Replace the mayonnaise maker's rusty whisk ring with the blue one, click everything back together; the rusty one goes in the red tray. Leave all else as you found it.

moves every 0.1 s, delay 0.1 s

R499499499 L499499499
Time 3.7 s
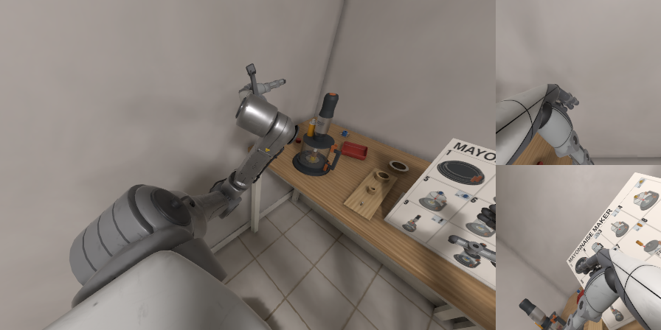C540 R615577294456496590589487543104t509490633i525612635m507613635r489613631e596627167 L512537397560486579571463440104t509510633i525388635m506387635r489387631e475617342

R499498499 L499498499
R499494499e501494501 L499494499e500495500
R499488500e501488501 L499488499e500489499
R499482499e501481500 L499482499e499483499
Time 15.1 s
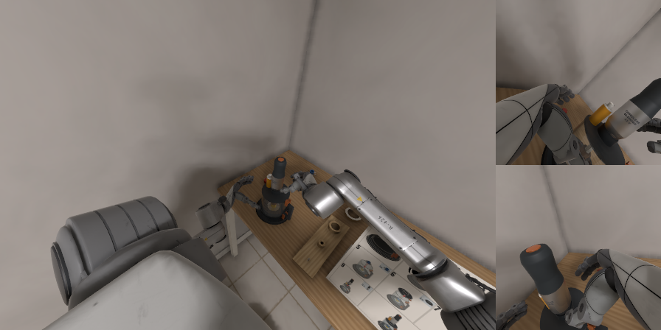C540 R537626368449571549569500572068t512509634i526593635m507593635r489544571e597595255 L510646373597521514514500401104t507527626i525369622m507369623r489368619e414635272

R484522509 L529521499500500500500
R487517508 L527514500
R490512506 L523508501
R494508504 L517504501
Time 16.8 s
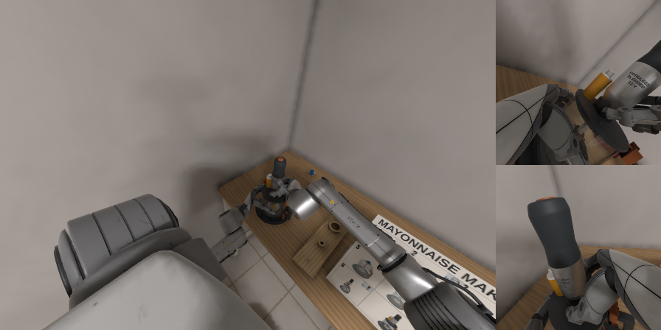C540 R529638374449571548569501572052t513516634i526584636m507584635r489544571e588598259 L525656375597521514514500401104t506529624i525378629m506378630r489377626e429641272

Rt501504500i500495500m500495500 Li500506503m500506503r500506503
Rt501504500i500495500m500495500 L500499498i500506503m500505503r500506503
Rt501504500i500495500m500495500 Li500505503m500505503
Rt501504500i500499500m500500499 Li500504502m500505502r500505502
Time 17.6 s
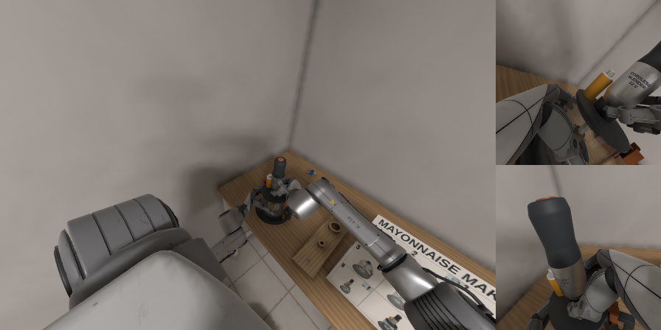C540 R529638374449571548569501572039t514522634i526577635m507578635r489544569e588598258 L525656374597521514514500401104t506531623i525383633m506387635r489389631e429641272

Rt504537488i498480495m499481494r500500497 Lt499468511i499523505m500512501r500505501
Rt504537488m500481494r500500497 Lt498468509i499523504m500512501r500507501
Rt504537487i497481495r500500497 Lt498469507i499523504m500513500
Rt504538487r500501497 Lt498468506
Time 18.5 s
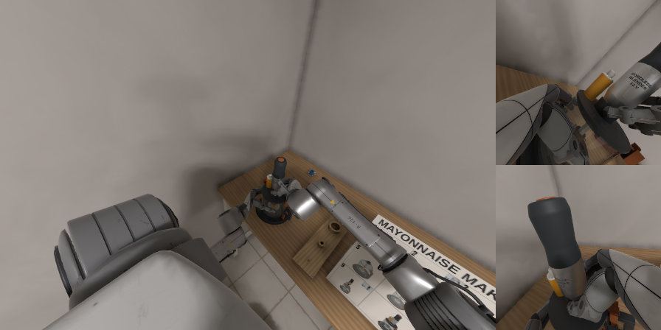C540 R530638374449571548569500573038t514522634i526576635m506577635r489546561e588598259 L525656374597521513514500401104t508518630i525389635m507389635r489390631e429641273

Rt503538487r500502499 Lt498470505m500514500
R499498499t503538487 L502500499t498471505
R499496499t503538487 Lt498471505
R499495499t503538487 L501501499t498471505
R499494499t503538487e501493504 L501502499t497471505i498525504
R499492499t503538487e503489506 L501503498t497471505
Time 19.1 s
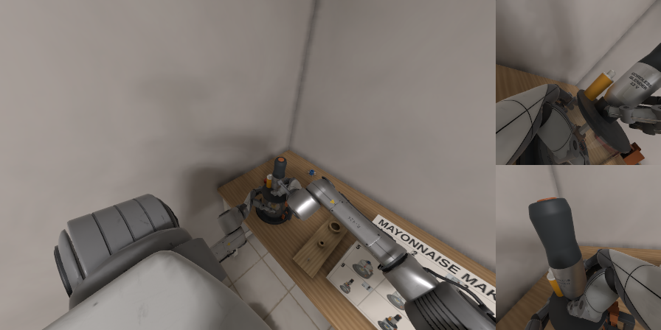C540 R530637374449571548569500572038t514522634i526576635m506577635r489547560e588598259 L525656375597520513514500401104t508518630i526389635m507390635r489391631e429641273

R499491499t503538487e504488506 L501504498t497471505
R499492499t503538487e503491504 Lt497471505
R500494499t503537487 Lt497471505m499515501
R501493498t503537487 Lt497471505
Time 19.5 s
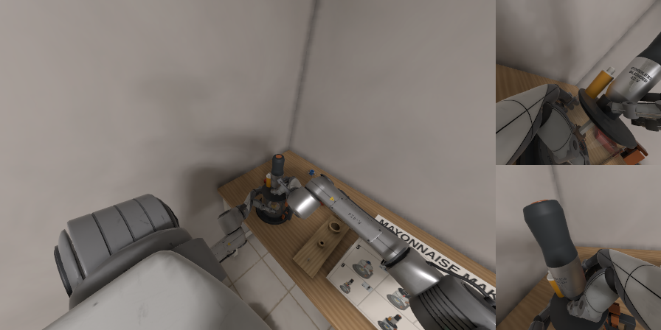C540 R529636374449571548569500572038t514523634i526575635m506577635r489547560e590594261 L525656375597520513514500401104t508518630i526389635m507390635r489390631e429641273

R501493498t503537487 Lt498471505
R501494499t503537487 Lt498472505
R501495499t503537487 L501503499t498472505
R500494498t503537487 Lt498472505
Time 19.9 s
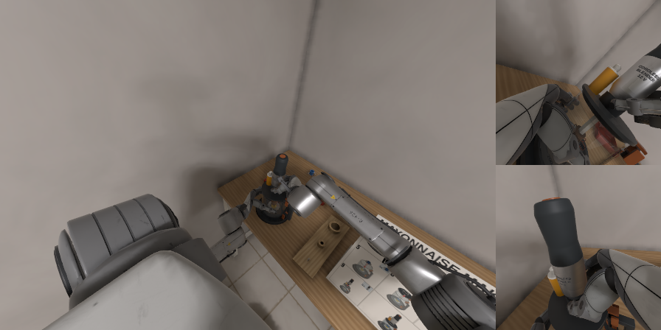C540 R529634374449571548569501572038t514523634i526576635m506577635r489547560e590593261 L525656375597520513514500401104t508518630i526389635m507390636r489391631e429641273

R500494498t503537487 L501502498t498472505
R501494498t503537487 Lt498472505
Rt503537487 Lt498472505
Rt502537487 Lt498472505
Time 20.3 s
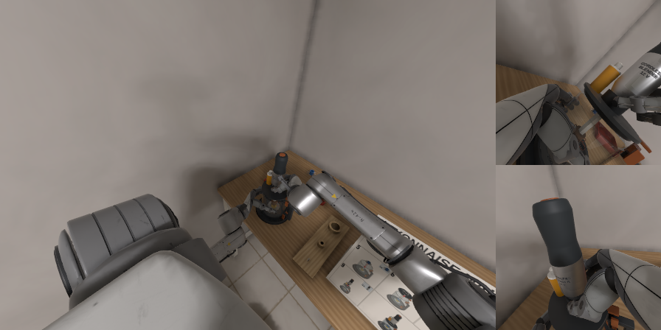C540 R529633374449571548569501572038t514523634i526576635m506577636r489547560e591593261 L525656375597520513514500401104t508518630i526389635m507390636r489390631e429641273

Rt502537487 Lt498472505
Rt502537487 Lt498472505
Rt502537487 Lt498473505
Rt502537487 Lt498473505
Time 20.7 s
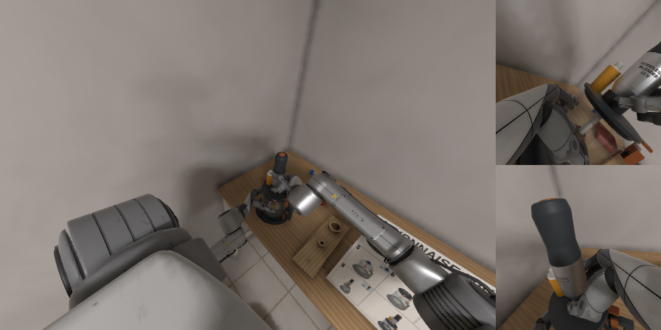C540 R529632374449571548569501572038t514523634i526576635m506577636r489547560e591593261 L525656375597520513514500401104t508518630i526389635m507390636r489390631e429641273

R501496499501500500500t502537487 Lt498481505i498519504m499511501r500506501
R501487498502500500500t502537487 Lt499493502i499506502m500504500r500502500
R502476497502501500500t502537487 L501501498t500500501i500499500m500499500r500499500
R510469494502502500500t502537487 Lt500499500
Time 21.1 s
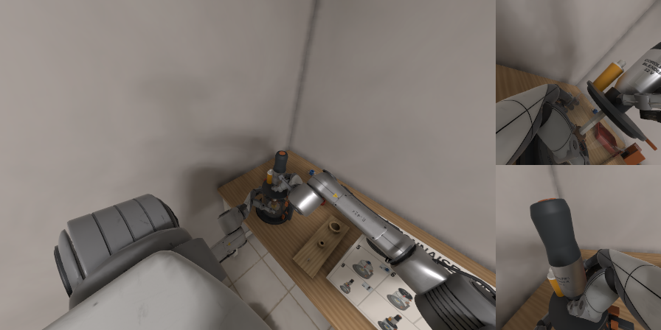C540 R530628373449570550569499572038t514523634i526576635m506577636r489547560e592591261 L525656374597521514514500401104t508520629i526387635m507389636r490390631e429641272

R521468490502503500500t502537487e522481496 L502500498t500499500i500501500m500499500r500499500
R535474485502505500500t502537487e530479490 L502499498t500499501i499501501m500499500r500499500
R544482483501506501500t502537487e531485483 Lt500499501i499500500m500497499r500497500
R548486481500507501500t502537487e529491479 L502498498t500500499i499492496m500493497r500492497
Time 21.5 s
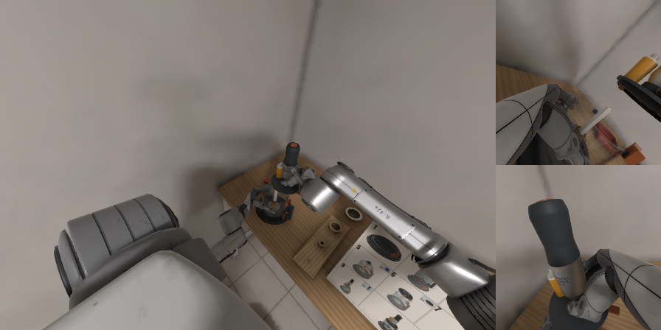C540 R543618369453569555574498567038t514523634i526576635m506577636r489547560e604584256 L525656374597521513514500401104t507521629i526385634m507387635r490388631e429641272

R548487481500507500500t502537487 L500496498t500503496i499488492m499490494r499489495
R546487481500507500500t502537487 L493489497t499506494i499486490m499489492r499488493
R546487481500508500500t502537487 L486480497t499507497i500492493m499489492r499489493
R546487481500508500500t502537487 L484474497501501503500t499510496i500493494m500489491r500490492
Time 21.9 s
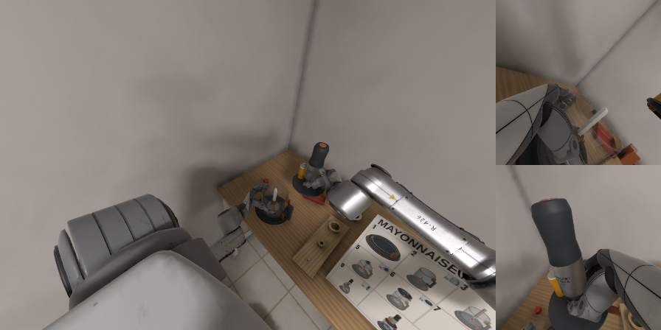C540 R563613362459569560581498558037t514523634i526576635m506577636r489547560e614582246 L522652374597521514514500401104t507522627i525371625m506375627r489375624e424640273

R547487481500507500500t502537487 L485472497502503507500t499510493i500495496m500491493r500492494
R548487481500507500500t501537487 L490473497503505512500m500495496r500494495e455474538
R548487481500507500500t501537487 L494476498504506515500e456468549
R547487481500507500500t501537487 L496478498504507517500e460463554
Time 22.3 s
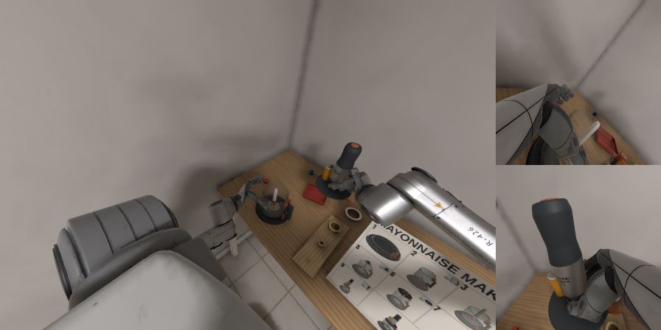C540 R581609356464569563586498551037t514523634i526576635m506577636r489547560e622579238 L518643373594533510509504401104t506532620i525367621m507366621r489367618e412633281

R546487482500507500500t501537487 L497479498504507517500e466459555
R542488483500507500500t501537487 L498481497504506515500
R536489484500506500500t501537487 L498484497503505512500
R529490487500505499500t501537487 L498490498502503507500
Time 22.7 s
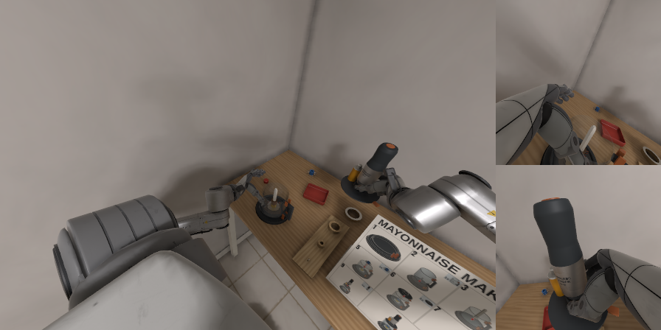C540 R601604348471569567591498541037t514523634i526576635m506577636r489547560e630574225 L516635373584555504498511401104t506532620i525367621m506366621r489366617e395614305

R521492490500503499500t501537487
R511495494500502500500t501537487
Rt501537487i497481494 L500499498500500500500
R500498498t501537487
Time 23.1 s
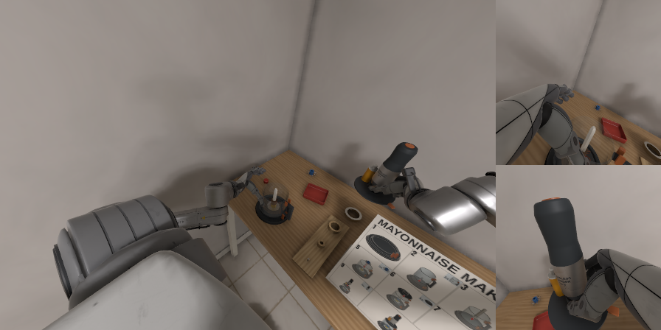C540 R607603346474569568593498538037t514523634i526576635m506577636r489547560e631572222 L516634373582556504497512401104t506532620i525367621m506366621r489366617e394612307

Rt501537487
Rt501537487
Rt501537487 Lt500498502i500503503m500501501r500502501
Rt501537487 Lt501492506i500509508m500506505r499521506
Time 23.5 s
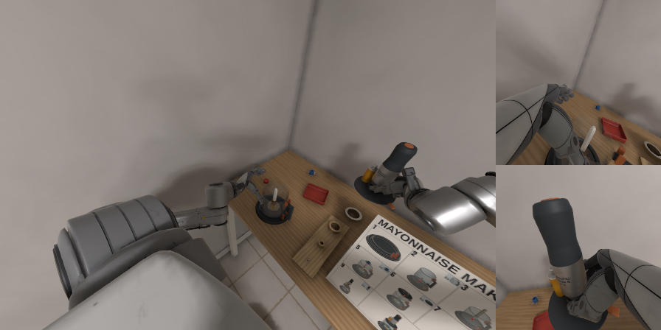C540 R607603346474569568593498538037t514523634i526576635m506577636r489547560e631572222 L516635372582557504497511401104t506532620i525367621m506366621r489366617e395612307

Rt501537487 Lt501485511i501516512m500513511r498568497
Rt501537487 Lt502482511i501518511m500516512r500585467
Rt501537487 Lt502486507m500516509r502564450
Rt500537487
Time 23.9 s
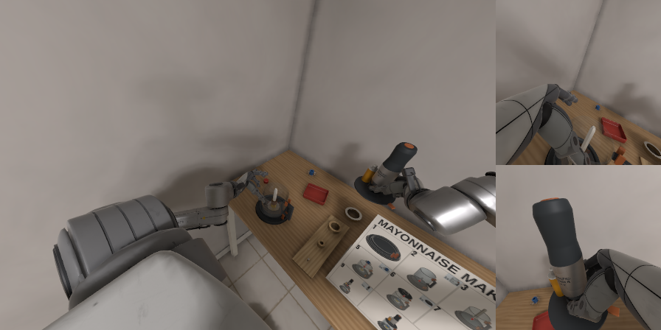C540 R607603346474569568593498538037t514523634i526576635m506577636r489547560e631572222 L516635372582557504497511401104t508515631i526383633m506380632r487445603e395612307

Rt500537487 Lr501504485
Rt500537487 Lr500501494
Rt500537487 L500498499500500501500t501495501i500504501m500503501
Rt500537487 L501497499501501504500t501492501i500507501m500506501
